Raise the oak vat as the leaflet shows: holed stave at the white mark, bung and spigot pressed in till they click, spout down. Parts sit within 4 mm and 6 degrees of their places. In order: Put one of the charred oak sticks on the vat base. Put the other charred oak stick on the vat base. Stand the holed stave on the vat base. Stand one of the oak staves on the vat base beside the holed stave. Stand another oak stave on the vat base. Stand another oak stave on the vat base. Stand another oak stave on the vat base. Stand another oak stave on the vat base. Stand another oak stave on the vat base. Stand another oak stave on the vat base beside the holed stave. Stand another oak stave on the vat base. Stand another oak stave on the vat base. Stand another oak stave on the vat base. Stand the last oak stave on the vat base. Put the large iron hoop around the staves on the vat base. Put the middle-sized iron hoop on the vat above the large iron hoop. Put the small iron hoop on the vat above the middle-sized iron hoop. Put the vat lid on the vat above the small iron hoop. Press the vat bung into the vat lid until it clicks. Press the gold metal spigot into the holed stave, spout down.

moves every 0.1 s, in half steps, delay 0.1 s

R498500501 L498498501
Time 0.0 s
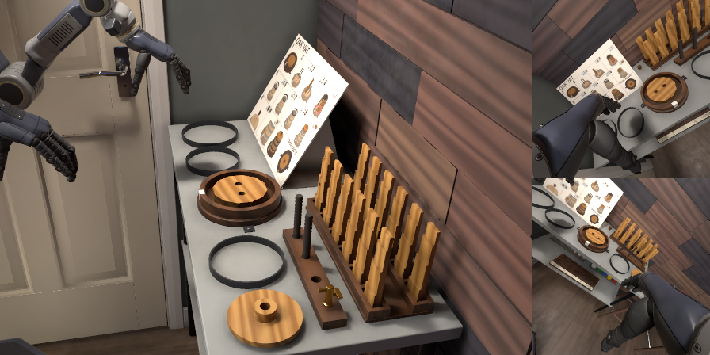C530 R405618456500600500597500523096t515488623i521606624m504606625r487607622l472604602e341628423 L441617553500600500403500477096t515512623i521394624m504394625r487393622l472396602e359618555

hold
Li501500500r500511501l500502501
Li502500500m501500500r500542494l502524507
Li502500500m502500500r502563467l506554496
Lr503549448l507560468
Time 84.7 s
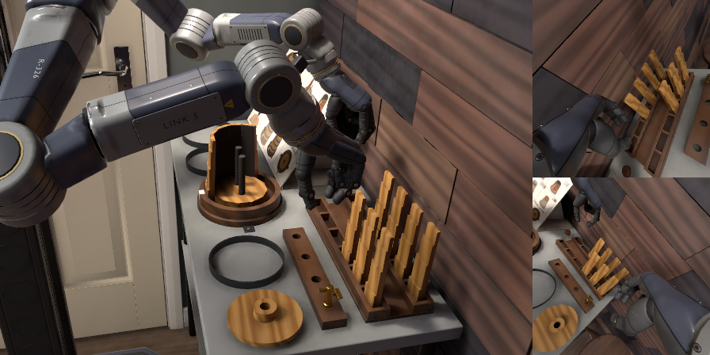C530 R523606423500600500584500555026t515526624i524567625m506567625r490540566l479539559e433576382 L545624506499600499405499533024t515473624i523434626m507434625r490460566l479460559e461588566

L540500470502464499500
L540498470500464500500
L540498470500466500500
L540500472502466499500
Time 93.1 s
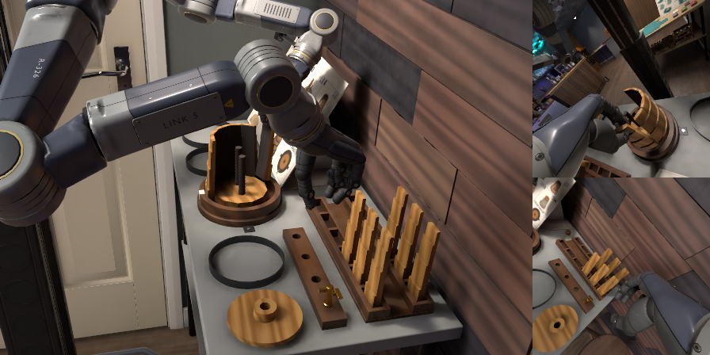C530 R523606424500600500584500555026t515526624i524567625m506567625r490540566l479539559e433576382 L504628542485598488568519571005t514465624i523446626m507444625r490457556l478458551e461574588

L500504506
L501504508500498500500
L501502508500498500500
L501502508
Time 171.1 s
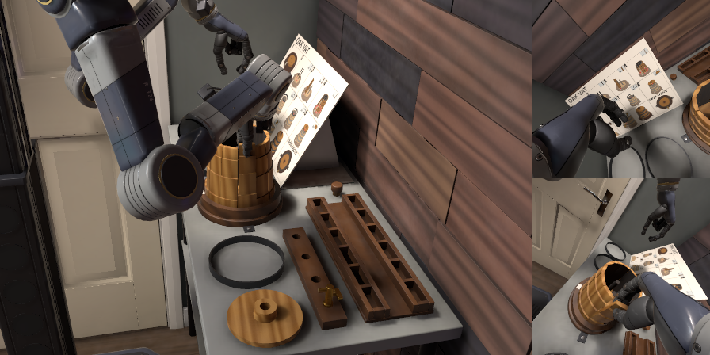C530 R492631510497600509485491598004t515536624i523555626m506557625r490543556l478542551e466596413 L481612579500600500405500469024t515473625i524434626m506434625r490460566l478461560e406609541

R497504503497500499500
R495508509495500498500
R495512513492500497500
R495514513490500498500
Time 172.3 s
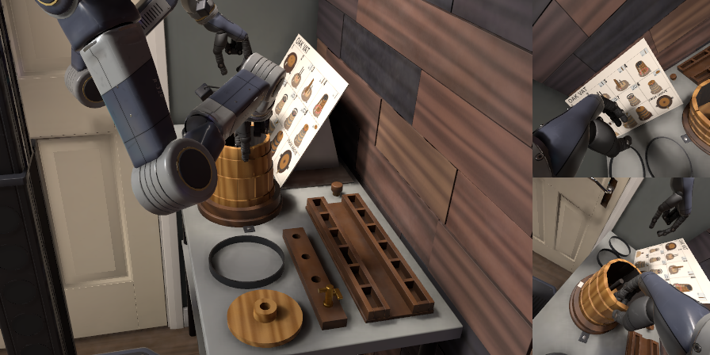C530 R491635514499600501485499599010t515533625i524557626m506559625r490543556l478542551e470596417 L481612579500600500405500469024t515473625i524434626m506434625r490460566l478461560e406609541

Ri500503500r500498504l500498503
Rt500498500i500504500m500503500r500499503l501497504
R499490498t500496500i500505500m500505500r500499506l500499504
R499476498r500499505l500500503
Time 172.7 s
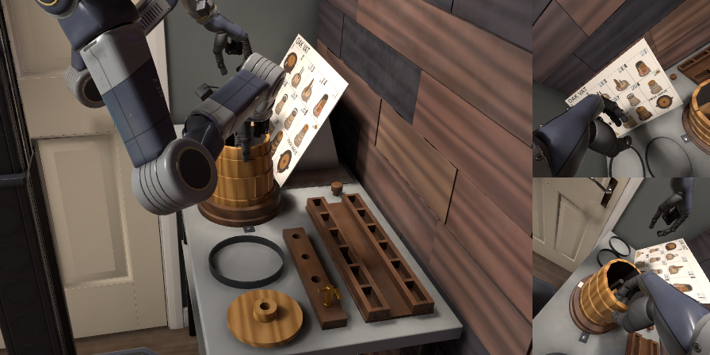C530 R491635514499600501485499599016t515531625i524562626m506562625r490541559l478540554e470596417 L481612579500600500405500469024t515473625i524434626m506434625r490460566l478461560e406609541

R499454498500502500500r500500504l500500503
R500440496500506500500i500501500r500500502
R504444490500516500500r500500502
R508456483498526501500l501500501
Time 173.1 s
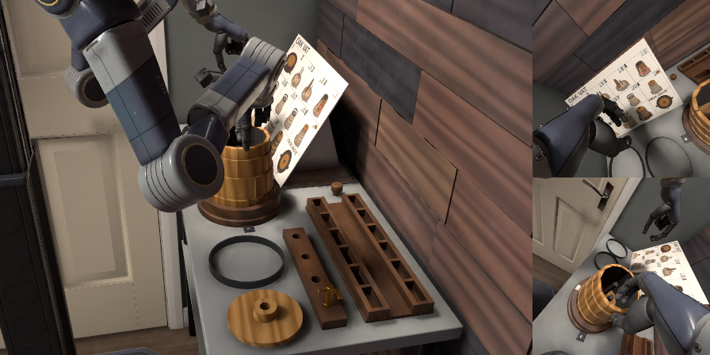C530 R492626513499600501487499599023t514528625i524566626m506566625r490541564l478540558e473595417 L481612579500600500405500469024t515473625i524434626m506434625r490460566l478461560e406609541

R510468478498532501500
R510476478500534500500l500500501e481506486
R512480477500534500500
R512482477500534500500l500499501
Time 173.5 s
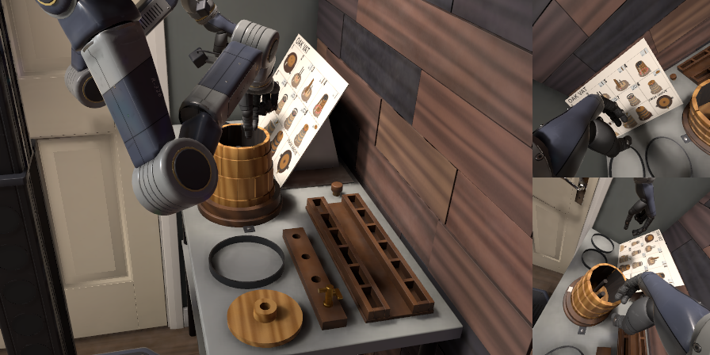C530 R494619509499600501510499599023t514528625i524566626m506566625r490541566l479540559e470595415 L481612579500600500405500469024t515473625i524434626m506434625r490460566l478461560e406609541

R512482477499534498500
R510482478499534498500
R511480480500534500500
R512480477498534501500
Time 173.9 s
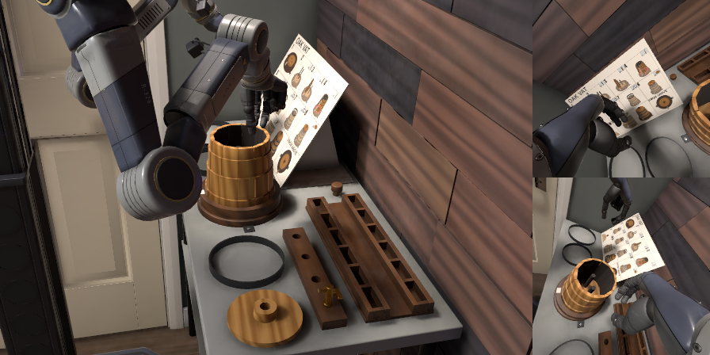C530 R498615504500600501536499593024t514528625i524566626m506566625r490541566l478539560e465598414 L481612579500600500405500469024t515473625i524434626m506434625r490460566l478461560e406609541

R512480477500532500500
R510482478499532498500
R510482478497534499500
R511482480500534500500
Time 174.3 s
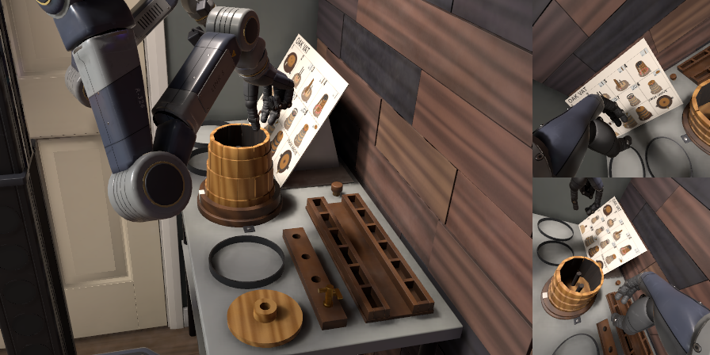C530 R501610499500600501558499581024t514528625i524566626m506566625r490541566l478539560e462600415 L481612579500600500405500469024t515473625i524434626m506434625r490460566l478461560e406609541

R513482479500534500500
R510480478498532501500
R509484481498528501500
R507488486499522498500e510496502
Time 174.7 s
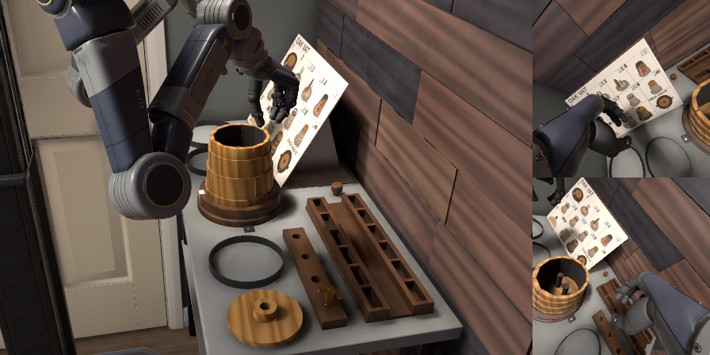C530 R504606494500600501577500563024t514528625i524566626m506566625r490541566l478539560e462601418 L481612579500600500405500469024t515473625i524434626m506434625r490460566l478461560e406609541

R501492493499512498500
hold
hold
R499500498500500500500
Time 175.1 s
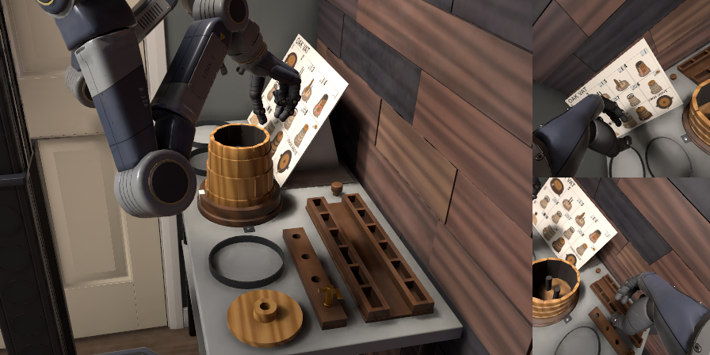C530 R505605493500600500584500555024t514528625i524566626m506566625r490541566l478539560e463600419 L481612579500600500405500469024t515473625i524434626m506434625r490460566l478461560e406609541

hold
B499501500
B495507500
B487519500
B478531499
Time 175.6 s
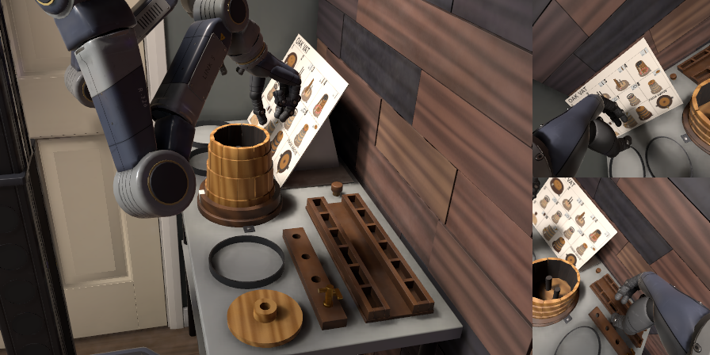C530 R505605493500600501584500555024t514528625i524566626m506566625r490541566l478539560e462600419 L481612579500600500405500469024t515473625i524434626m506434625r490460566l478461560e404609542

B471539499
B468543499
B469542500
B474535500
